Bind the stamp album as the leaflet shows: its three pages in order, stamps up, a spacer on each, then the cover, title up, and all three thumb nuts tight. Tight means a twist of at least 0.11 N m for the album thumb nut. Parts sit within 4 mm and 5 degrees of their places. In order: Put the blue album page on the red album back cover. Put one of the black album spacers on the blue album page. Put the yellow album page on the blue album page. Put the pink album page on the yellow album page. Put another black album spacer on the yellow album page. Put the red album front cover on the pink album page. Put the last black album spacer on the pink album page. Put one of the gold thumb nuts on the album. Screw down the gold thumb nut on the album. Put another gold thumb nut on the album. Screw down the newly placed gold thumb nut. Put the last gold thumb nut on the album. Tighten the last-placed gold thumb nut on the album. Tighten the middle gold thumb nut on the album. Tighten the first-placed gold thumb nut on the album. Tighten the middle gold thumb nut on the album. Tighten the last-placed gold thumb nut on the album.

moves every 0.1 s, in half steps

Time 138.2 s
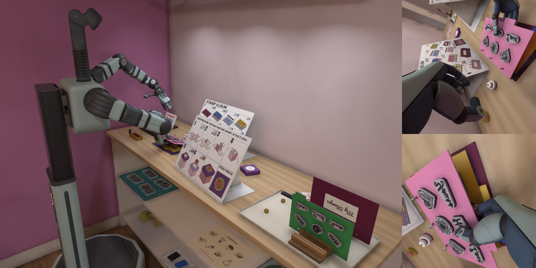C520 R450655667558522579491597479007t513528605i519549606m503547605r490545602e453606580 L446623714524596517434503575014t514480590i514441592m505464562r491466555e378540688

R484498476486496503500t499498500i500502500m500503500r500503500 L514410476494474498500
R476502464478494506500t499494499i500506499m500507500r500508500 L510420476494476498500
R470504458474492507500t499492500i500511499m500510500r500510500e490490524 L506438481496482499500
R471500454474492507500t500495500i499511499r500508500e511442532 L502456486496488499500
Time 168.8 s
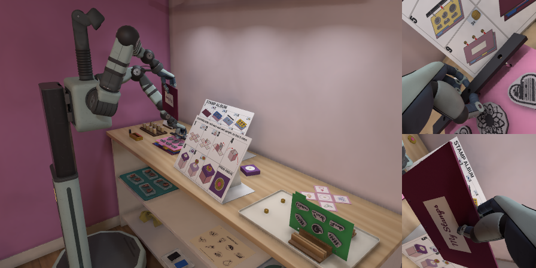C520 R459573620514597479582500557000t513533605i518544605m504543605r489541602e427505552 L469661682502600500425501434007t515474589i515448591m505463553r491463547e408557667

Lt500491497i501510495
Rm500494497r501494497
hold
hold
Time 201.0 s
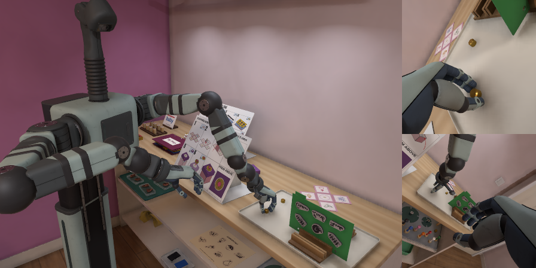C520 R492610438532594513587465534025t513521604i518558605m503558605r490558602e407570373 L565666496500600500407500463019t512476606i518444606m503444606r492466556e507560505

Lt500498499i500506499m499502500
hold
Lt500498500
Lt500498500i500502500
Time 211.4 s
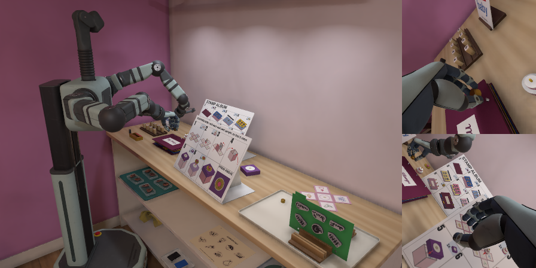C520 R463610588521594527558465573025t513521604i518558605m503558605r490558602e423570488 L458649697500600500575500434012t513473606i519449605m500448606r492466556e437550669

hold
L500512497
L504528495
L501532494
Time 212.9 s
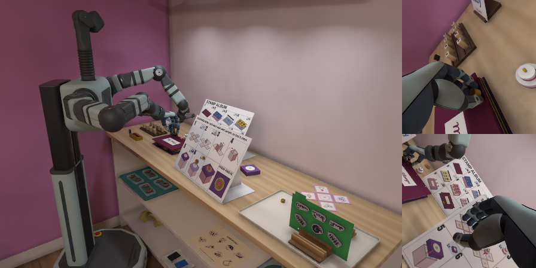C520 R463610588521594527558465573025t513521604i518558605m503558605r490558602e423570488 L458658695500600500575500434012t513473606i519449605m500449606r492466556e439556668

L497500500500504500500
L497498500500530500500
L497498500500560500500
L496498498502582499500
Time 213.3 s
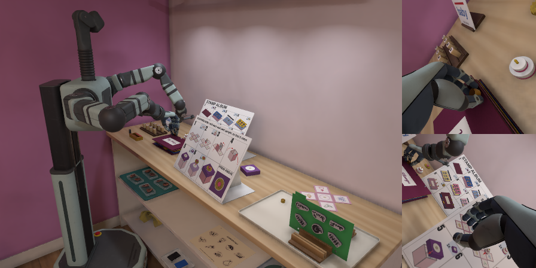C520 R463610588521594527558465573025t513521604i518558605m503558605r490558602e423570488 L458658695500600500553500415012t513473606i519449605m500449606r492466556e438553667

L496498498502594499500
L496498498500600500500
L496498498500600500500
L496498498502596499500
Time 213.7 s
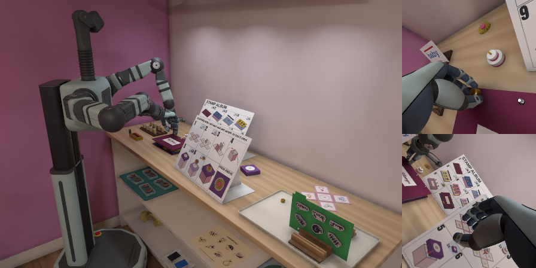C520 R463610588521594527558465573025t513521604i518558605m503558605r490558602e423570488 L458658695500600500484500401012t513473606i519448605m500449606r492466556e436546666

L494500499502592499500t500498500i498503500
L496500501500586500500
L496498501500578500500i498504500
L496500501500572500500i498504500
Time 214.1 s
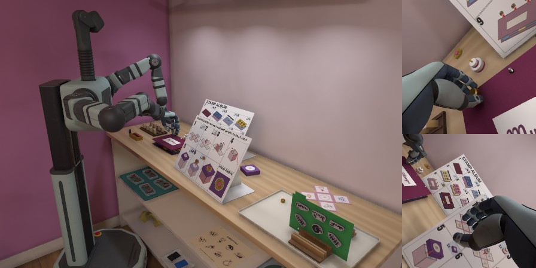C520 R463610588521594527558465573025t513521604i518558605m503558605r490558602e423570488 L458658695500600500431500428012t513473606i517447606m500449606r492466556e432541673

L494500502500568500500i498505499
L494500502500568500500t499498499i499507498
L494500502500568500500
L497498502499568498500
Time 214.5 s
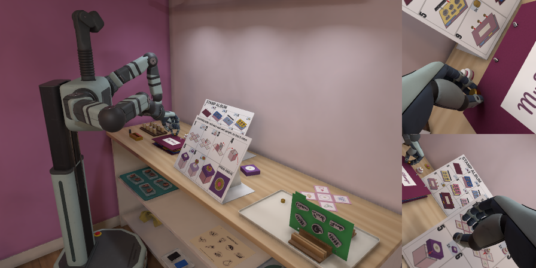C520 R463610588521594527558465573025t513521604i518558605m503558605r490558602e423570488 L457658695500600501405500469012t514473606i516449606m500449606r492466556e425540686

L497498502497572500500
L498500504498578501500
L498500504500584500500
L498498504500590500500
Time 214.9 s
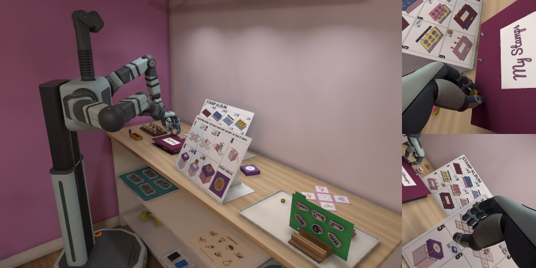C520 R463610588522594527558465573025t513521604i518558605m503558605r490558602e423570488 L457658695500600500403500525012t514474606i516450606m500449606r492466556e420544694

L498498504500596500500i500504499
L498500504500604500500
L498500504500608500500
L498498504500612500500
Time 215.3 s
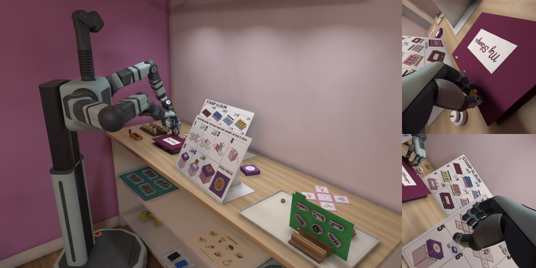C520 R463610588522594527558465573025t513521604i518558605m503558605r490558602e423570488 L457658696501600500446500584012t514474606i516450606m500449606r492466556e422552696

L500498503501614502500
L500500503501614502500
L500500500501612502500
L498498501503610500500
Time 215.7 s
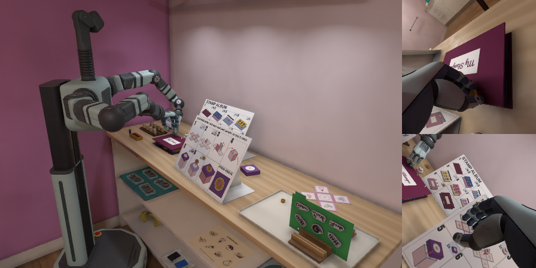C520 R463610588521594527558466573025t513521604i518558605m503558605r490558602e423570488 L457658696500600500524500597012t514474606i516450606m500449606r492466556e427565695

L500498500503610500500e521554481
L502498499503606500500
L500498497501600502500e531524459
L499500496503588500500e536508442
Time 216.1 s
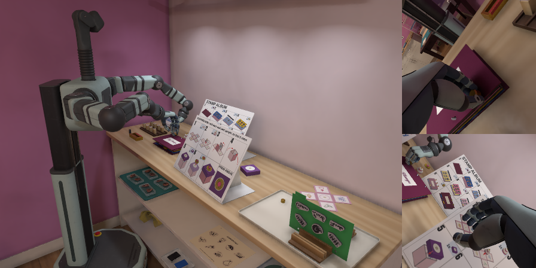C520 R463610588521594527558466573025t513521604i518558605m503558605r490558602e423570488 L458658696500600499583500556012t514474606i516450606m500449606r492466556e432573688

L499498496503574500500e536494435
L498498497501544502500
L498498497501516502500
hold
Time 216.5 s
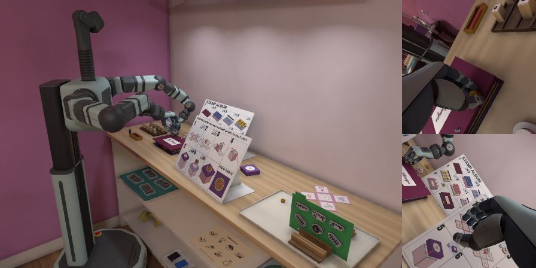C520 R463610588521594527558465573025t513521604i518558605m503558605r490558602e423570488 L458658696500600500595500532012t513474606i516450606m500449606r492466556e437572680

hold
L496498501
hold
L494498499
Li500504499
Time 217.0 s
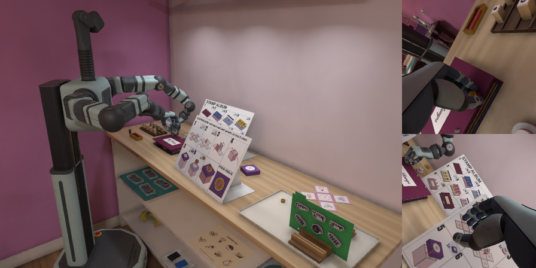C520 R463610588521594527558465573025t513521604i518558605m503558605r490558602e423570488 L458658696500600500595500532012t512474606i516451606m500449606r492466556e437572680

Li500505498
Li500504499
Li500503499
hold
L495498496t500498500i500501500
Lt500499500i500500499
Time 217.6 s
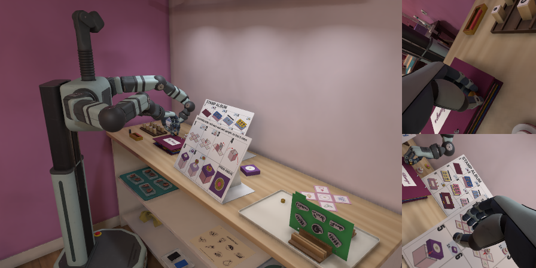C520 R463610588521594527558465573025t513521604i518558605m503558605r490558602e423570488 L458658696500600500595500532012t512475606i516452605m500449606r492466556e437572680

L498498497t500501500i500499500m500499500
L499496496
L500496493499486498500t500501500i500499500m500498500
L500496493499462498500t500501500i500499500m500498500
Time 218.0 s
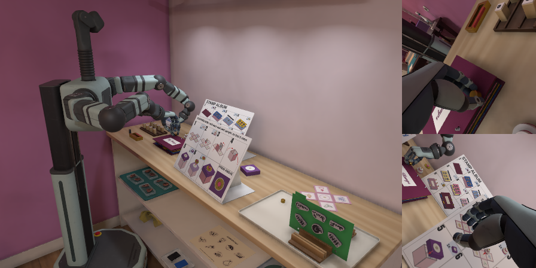C520 R463610588521594527558465573025t513521604i518558605m503558605r490558602e423570488 L458658695500600500592500539015t513476606i516450605m500447606r492466556e436572680

L499496496500438500500t500505499i499495500m499495500
L498496497500422500500t500507499i501490500m502492500
L496498498500412500500t500506499i503488499m503492499
L496498498499406498500t500503499i503492500m503496499
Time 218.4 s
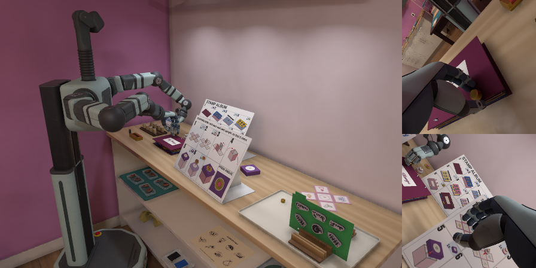C520 R463610588521594527558465573025t513521604i518558605m503558605r490558602e423570488 L458658695500600500556500583030t513482605i518439605m502439606r492466556e431568690

L498498497499402498500i503498500m503499499
L499498498500400500500
L499498498500400500500t500499500
L497498500499400498500
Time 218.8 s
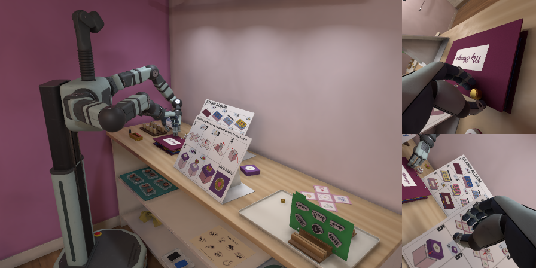C520 R463610588521594527558465573025t513521604i518558605m503558605r490558602e423570488 L459658695500600500486500599031t513482604i520439605m505439605r492466556e424559697

L496498498499402498500e459452526
L499498498500402500500
L499498498500406500500
L499498498500412500500
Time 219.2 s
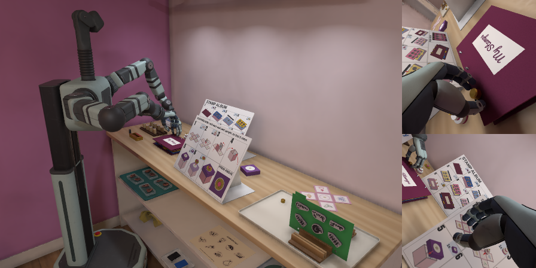C520 R463610588521594527558465573025t513521604i518558605m503558605r490558602e423570488 L458658695500600500425500566030t513482604i520439605m505439605r492466556e416549701

L499498498499422498500
L500498500500432497500
L500498500502452499500
L499498498502478499500
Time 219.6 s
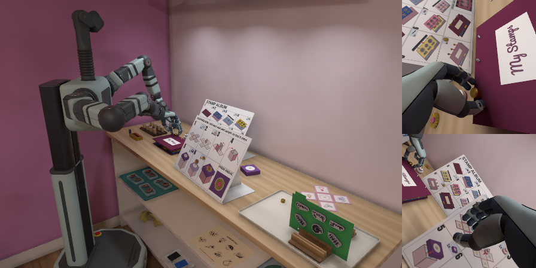C520 R463610588521594527558465573025t513521604i518558605m503558605r490558602e423570488 L459658695500600500404500529030t513482604i520439605m505439605r492466556e413545702

hold
L499498498500500500500
hold
hold
L497500500500478500500t500499500
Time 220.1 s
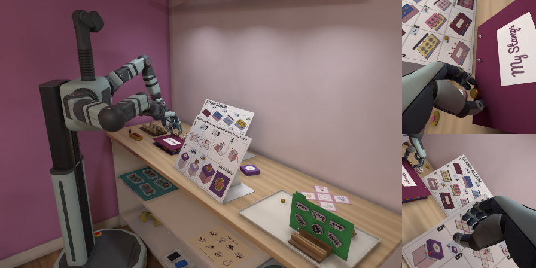C520 R463610588521594527558466573025t513521604i518558605m503558605r490558602e423570488 L459658695500600500404500527030t513482604i520439605m505439605r492466556e413545702

L499500498500454500500t500494499i500502500m500502500r500500499
L499500498500440500500t500499500i500501500m500501500r500501500
L498498497500434500500t500497500i500501500
L498498497500430500500t500502500
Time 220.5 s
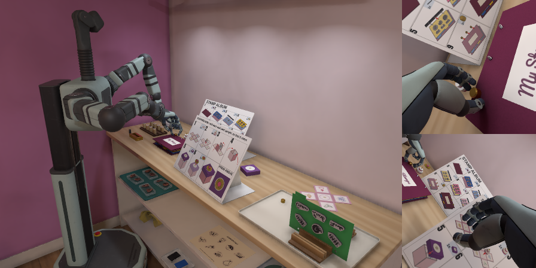C520 R463610588522594527558465573025t513521604i518558605m503558605r490558602e423570488 L459658695500600500402500483026t513479604i520440605m505440605r492467556e414543699

L499498498500430500500
L499498498500430500500t500502500r500499500
L499498498500428500500
L499498498500426500500
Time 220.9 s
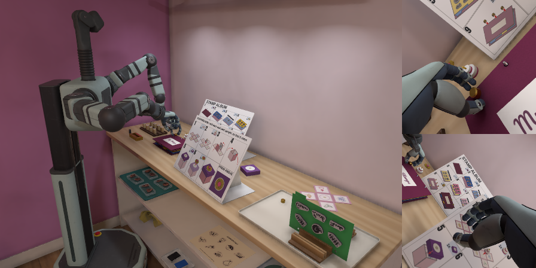C520 R463610588521594527558466573025t513521604i518558605m503558605r490558602e423570488 L459658694500600500423500437027t513480604i520440605m505440605r492466556e423542690

L500498500500422500500
L498500501500418500500
L498500501500414500500
L497500500500410500500
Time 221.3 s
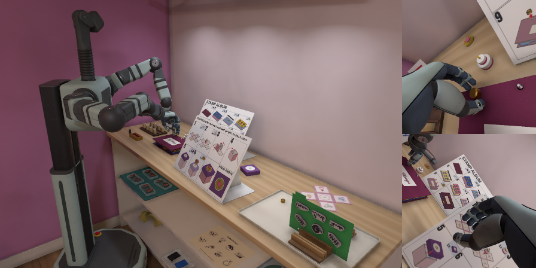C520 R463610588521594527558465573025t513521604i518558605m503558605r490558602e423570488 L459658695501600500471500404027t513480604i520440605m505440605r492466556e432546678

L496498501500406500500
L497498502500404500500
L498498501498406501500
L497500500498410501500
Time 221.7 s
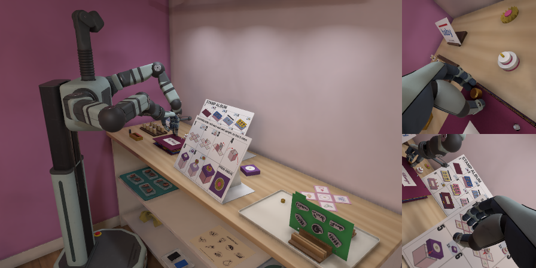C520 R463610588521594527558465573025t513521604i518558605m503558605r490558602e423570488 L459658695500600500538500408027t513480604i520440605m505440605r492466556e436552673

L496500501498414501500
L496500501500424500500
L497498500500436500500
L497498500500462500500
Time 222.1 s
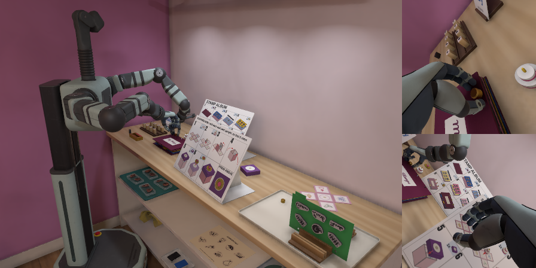C520 R463610588521594527558465573025t513521604i518558605m503558605r490558602e423570488 L459658695500600500579500439027t513480604i520440605m505440605r492466556e438560673

hold
hold
Lt501494500i498504500m498505500
Lt500491501m498504501
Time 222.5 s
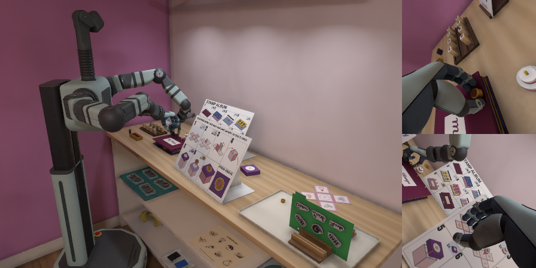C520 R463610588522594527558465573025t513521604i518558605m503558605r490558602e423570488 L459658695500600500580500440023t513478604i519442605m504443605r492466556e438561673

Lt500491501i499504501m499504501
Lt501490499i500504500m500504500
Lt501486497i500504500m500505500
Lt501483496i500504500m500506500
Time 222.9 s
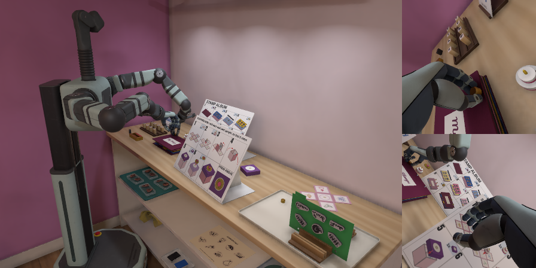C520 R463610588521594527559465573025t513521604i518558605m503558605r490558602e423570488 L459658695500600500580500440011t513470605i518445606m503448606r492466556e439561673

Lt501483495
Lt501483495i499504500m500505499
Lt500483494i499505499m501506497
hold
Lt499484494i499506499
hold
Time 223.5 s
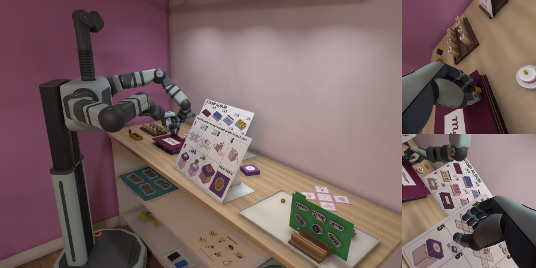C520 R463610588521594527558465573025t513521604i518558605m503558605r490558602e423570488 L459658695500600500580500440009t512468605i518444607m503448606r492466556e439561672

L496500501500504500500
L496500501500528500500
L496500501500556500500
L493500500500578500500
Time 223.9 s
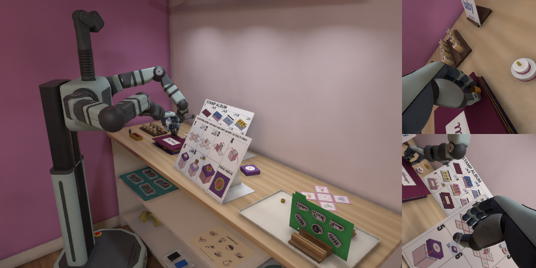C520 R463610588521594527558465573025t513521604i518558605m503558605r490558602e423570488 L459658695500600500561500421009t512468605i517444607m503448606r492466556e438558672

L493500500500588500500
L496500501500596500500
L496500501500600500500
L496500501500598500500
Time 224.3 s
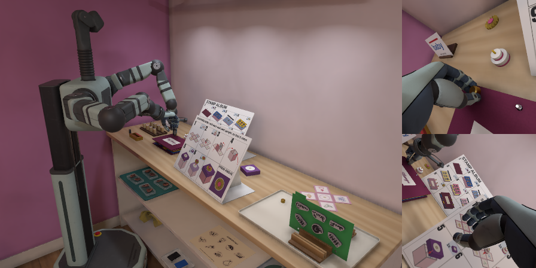C520 R463610588522594527558465573025t513521604i518558605m503558605r490558602e423570488 L458658694500600500497500400009t512467605i517443607m503448606r492466556e435549673

L496500501499594498500
L497500502499586498500
L497500502502580499500
L498500501502574499500
